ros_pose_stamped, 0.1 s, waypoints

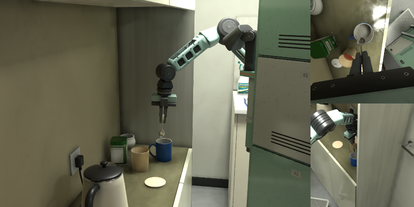R 570 287 209, 3 5 -100, -55 -83 -6, 6. Camera -682 1170 672, 80 -54 -24, -56 -83 -1
pose: {position: {x: 0.5696, y: 0.2866, z: 0.2093}, orientation: {x: -0.957, y: 0.289, z: -0.006, w: 0.030}}
gripper: {position: 0.0061}

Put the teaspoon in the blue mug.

pose: {position: {x: 0.5743, y: 0.2718, z: 0.2071}, orientation: {x: -0.951, y: 0.307, z: -0.005, w: 0.030}}
gripper: {position: 0.0000}
